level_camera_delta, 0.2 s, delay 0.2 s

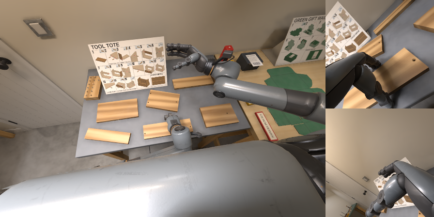R 39 336 406, -99 0 -16, -16 0 99, 96, tips 17 -11 123, 28 100 125, 6 105 125, -18 105 121. L 61 678 233, -6 100 0, 18 1 -98, 96, tips 17 10 123, 29 -102 125, 6 -104 125, -18 -104 121. Base. Head -9 62. Camera 698, 0 89 46, 100 0 0

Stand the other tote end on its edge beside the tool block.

R500500500t500500500i500504498m500500500r500500500 L500460500499500500500t501500500i500498500m500500500r500500500 B500500500
